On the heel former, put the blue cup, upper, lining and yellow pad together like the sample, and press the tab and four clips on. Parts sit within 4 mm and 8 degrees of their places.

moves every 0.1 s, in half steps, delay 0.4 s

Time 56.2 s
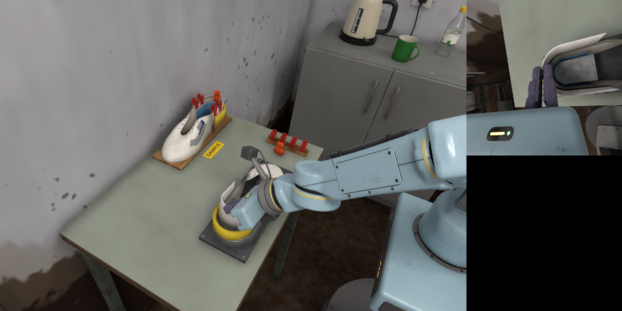C542 R506627356429565526551521584003e585536304

hold
R500500500
hold
hold
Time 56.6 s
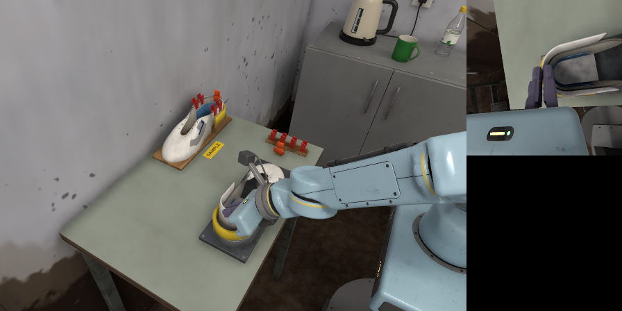C542 R506630355430565529551517584003e584539301

R498504495502502499500
R495508489506502499500
R493508484506502499500
R491504484505500498500
R492506488505500498500
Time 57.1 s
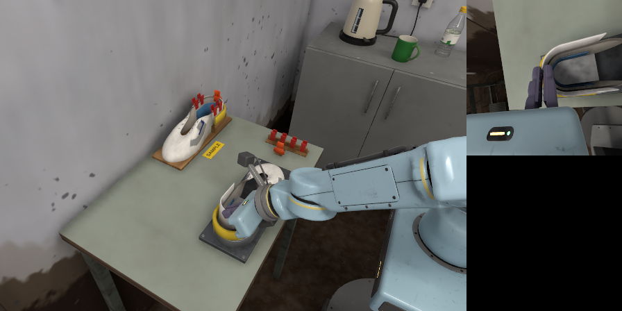C542 R506630355431565530552516584003e584540300

R493508490504500498500
R498510495504500498500
R499510498503500497500
R499510498505500498500
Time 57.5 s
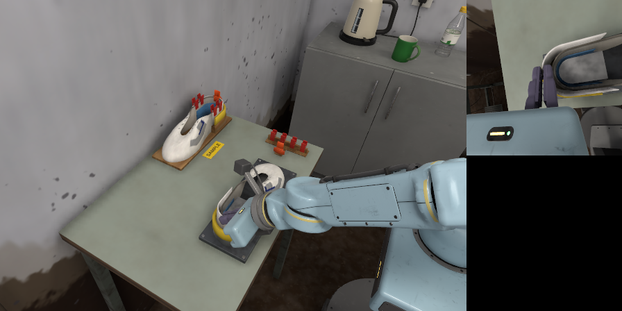C542 R504631352432565534552511585003e585543295

R499510498
R499506498502500499500
hold
hold
